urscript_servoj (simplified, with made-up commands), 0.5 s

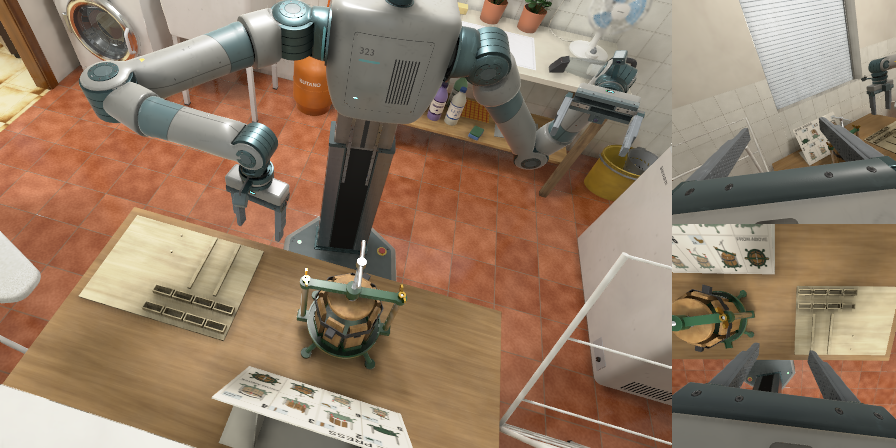R joints 81 56 -83 130 -95 93 93, 462 -260 335, 1 0 -100, -33 -95 0, 90. L joints -11 37 85 143 -65 82 -16, 322 432 605, 87 -48 -7, -49 -86 -16, 128. Torso joints 882. Base. Camera 1039 -125 1148, -60 4 -80, -7 99 11
right: servoj([1.4159, 0.9722, -1.4509, 2.2760, -1.6494, 1.6192, 1.6281])
right: rq_move(75)
left: servoj([-0.1857, 0.6413, 1.4863, 2.4913, -1.1261, 1.4370, -0.2840])
left: rq_move(0)
set_torso([0.882])
set_base([0.000, 0.000, 0.0000])

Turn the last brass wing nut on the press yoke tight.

halt
